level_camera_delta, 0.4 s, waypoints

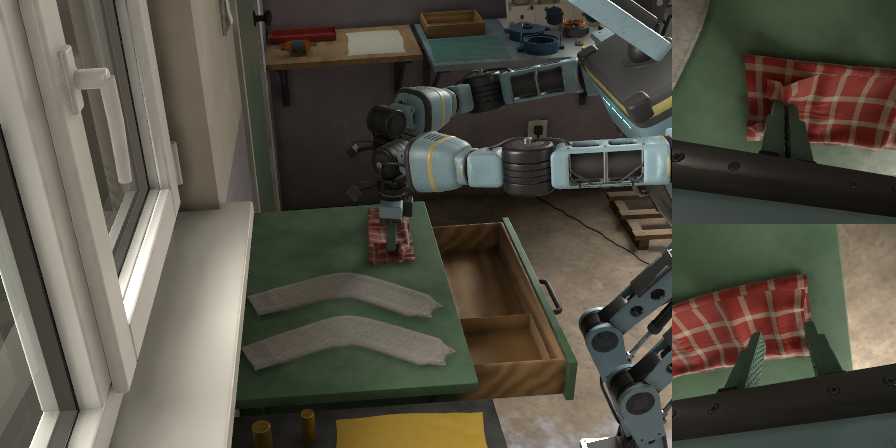R 76 916 1735, 0 100 -7, 3 7 100, 42. L 72 923 1557, -4 100 0, 12 0 99, 2. Base. Camera 1058, -3 49 87, 100 6 0

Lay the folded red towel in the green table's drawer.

R500509513501503500500 L500508498500500500540 B500500500
